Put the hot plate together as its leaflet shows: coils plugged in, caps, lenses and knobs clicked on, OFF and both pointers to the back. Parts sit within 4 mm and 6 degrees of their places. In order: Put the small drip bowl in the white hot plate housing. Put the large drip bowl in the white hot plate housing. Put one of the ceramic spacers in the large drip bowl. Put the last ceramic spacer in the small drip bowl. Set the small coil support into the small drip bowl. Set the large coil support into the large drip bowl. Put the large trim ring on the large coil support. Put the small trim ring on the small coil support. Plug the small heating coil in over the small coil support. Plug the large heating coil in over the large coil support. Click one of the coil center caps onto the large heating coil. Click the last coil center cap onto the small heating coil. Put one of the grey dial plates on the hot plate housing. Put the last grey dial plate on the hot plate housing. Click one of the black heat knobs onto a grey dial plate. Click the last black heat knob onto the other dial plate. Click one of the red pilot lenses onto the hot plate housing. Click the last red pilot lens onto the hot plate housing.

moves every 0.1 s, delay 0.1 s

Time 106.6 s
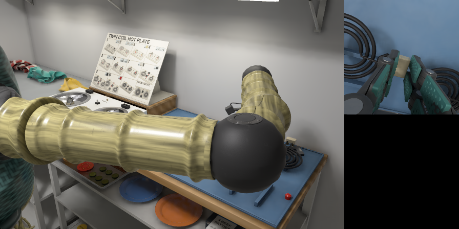C524 R559623467501600500564500577020e530554350

R457494537e508492524
R458495537e508490527
R460495536e508490530
R461496534
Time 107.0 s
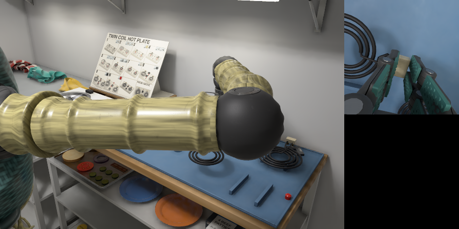C524 R542621482501600499563500577020e534550362

R461496534
R460495536
R458493537e505488540
R458493537
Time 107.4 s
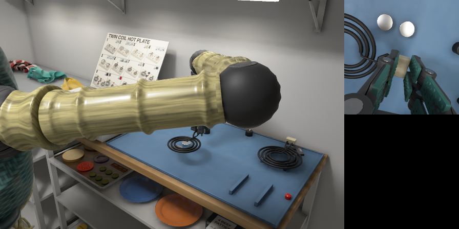C524 R525619497501600499564500577020e537543379

R459495536
R459494536e500487543
R459494536e498489545
R459494536e496488547
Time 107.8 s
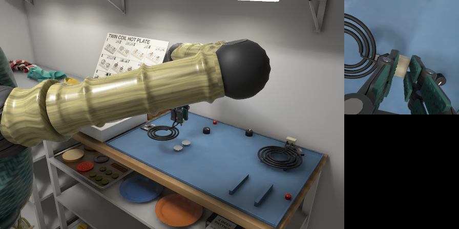C524 R507617513500600499564500577020e537538399

R459494537e494488549
R459494537e492489549
R459494536e490490548
R459495535e488491547
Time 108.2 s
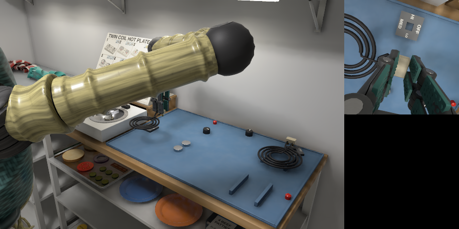C524 R486614532500600499564500577020e533532421

R459494536e486492548
R459494537e484492548
R459495536e482492546
R459494535e480494545
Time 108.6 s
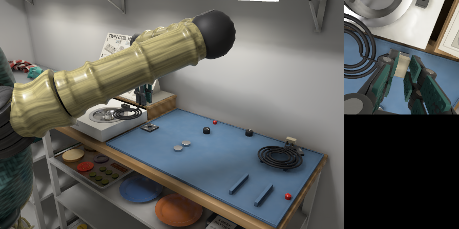C524 R471612546500600499564500577020e526528443

R460494535e479497545
R462498533e479498542
R467502530e480500537
R479510519
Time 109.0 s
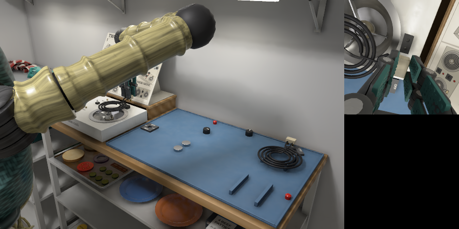C524 R454612561500600499564500577020e516527461

R492516507
R499511501
hold
hold
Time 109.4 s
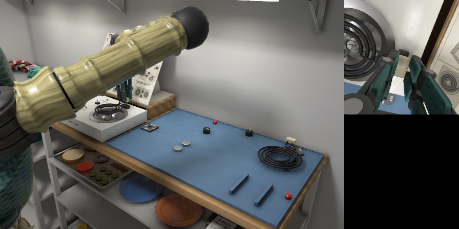C524 R452616563500600500563500577020e515529465

R500502499
R501506499
R500507499500500501500
R499506500
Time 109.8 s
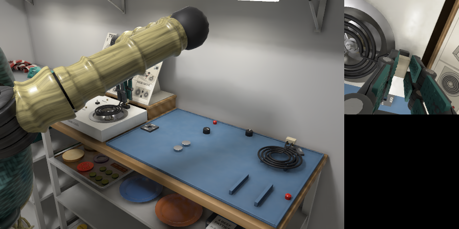C524 R452618562500600500563500577020e515530465

R500506500e502507501
R500507500
R500508500
R499506500
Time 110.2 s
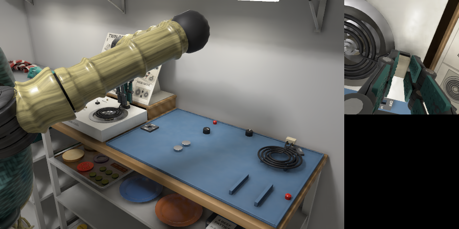C524 R452621562500600500563500577020e516532465

R499506500
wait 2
R499504500
R499501500
R499499500
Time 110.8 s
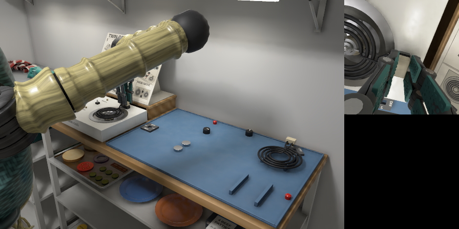C524 R452621562500600500563500577020e516531465

R499497500
hold
hold
R499497500500500500515
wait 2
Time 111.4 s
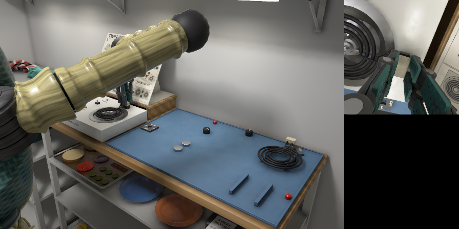C524 R452621562500600500563500577028e515531465

hold
R501495499
R503485497e502496494
R512482490e508496484
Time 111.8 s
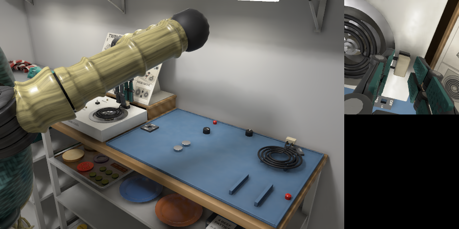C524 R452618562500600500563500577035e516530464

R527489480e516498471
R538496473e520500462
R543499471e521502458
R545500474e520506459
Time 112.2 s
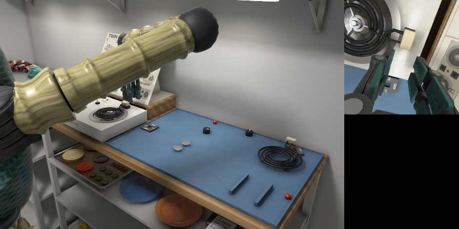C524 R465614553500600501563500577035e524530448

R547501478e517506462
R549501480e514506465
R550500481e512506466
R550500482e511507467
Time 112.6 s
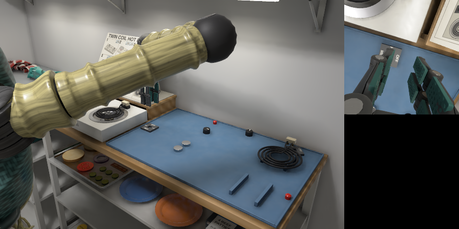C524 R487615543499600500563500577035e531533431

R550501482e510508468
R549501483e508507471
R549500483e507507472
R549500482e506507473
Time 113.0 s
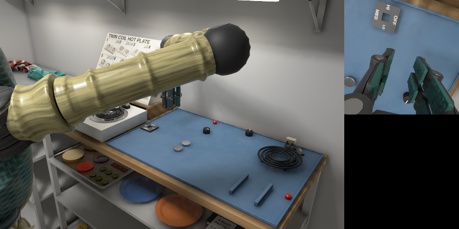C524 R509615535499600500563500577035e535536417

R549500482e505507475
R550500482e504507477
R550501482e503505479
R549501482e503506481
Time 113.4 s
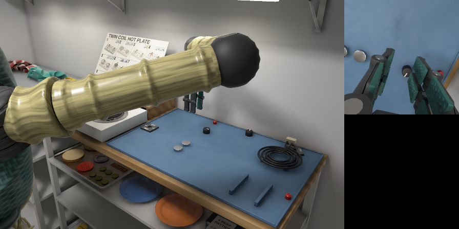C524 R532615526499600500563501577035e537539406

R549500483e503508483
R549500483e502507486
R549500483e501505488
R549499483e501505489
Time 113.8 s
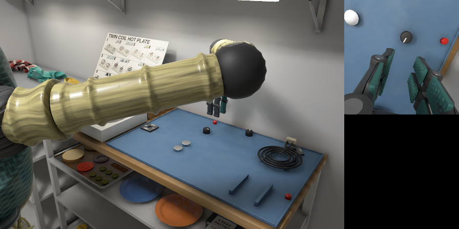C524 R554616518499600500563501577035e538543399

R549499483e501505492
R550500482e501505494
R549501482e501505496
R549500483e501505499
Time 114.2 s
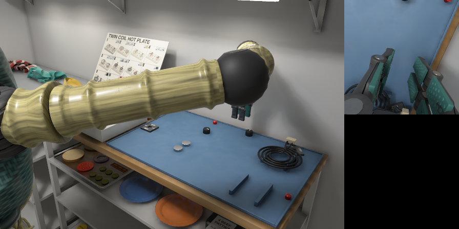C524 R576616510499600500563501577035e538545397

R548500483e501505502
R549500483e501505505
R549500483e501505508
R547502484e501506511
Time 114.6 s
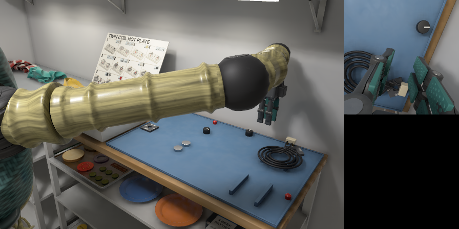C524 R599616502499600500563501577035e539547399

R543505485e501508513
R532509490
R515515496
R504514500
